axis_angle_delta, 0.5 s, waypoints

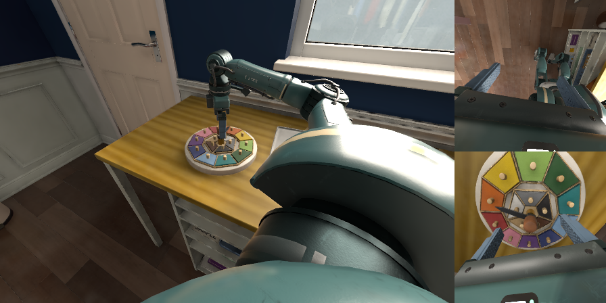R 436 -484 111, 1 0 -100, -71 71 0, 110. L 277 311 423, 0 0 -100, 0 -100 0, 110. Base. Head -52 40. Camera 82 -67 447, 47 -60 -64, -79 -61 0

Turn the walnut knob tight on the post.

right position: 0.0 0.0 8.0; rotation: -0.29 0.72 -0.63 0.1
left position: 0.0 0.0 0.0
base: 0.0 0.0 0.0
